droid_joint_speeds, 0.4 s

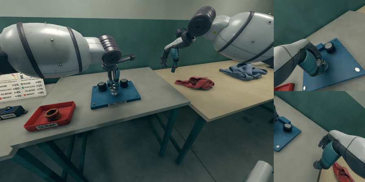R joints 158 86 -100 115 -102 79 -141, 654 -505 191, 1 1 -100, 98 -18 1, 68, tips 21 14 153, 30 101 154, 5 102 154. L joints 140 12 -97 95 67 -76 81, 771 -194 96, 0 -1 -100, -99 13 0, 43, tips 24 -26 153, 32 -87 154, 5 -93 155. Torso joints 280. Camera 254 -46 398, 72 -42 -56, -51 -86 0

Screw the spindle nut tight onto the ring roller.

[0.00, 0.00, 0.00, 0.00, 0.00, 0.00, -0.01, 0.43, 0.000, 0.000, 0.000, 0.000, 0.000, 0.000, 0.000, 0.000, 0.000, 0.15, 0.03, 0.09, 0.01, 0.17, -0.09, -0.08, 0.55, 0.001, 0.022, -0.001, 0.001, -0.026, -0.001, 0.002, -0.020, -0.001, -0.002]
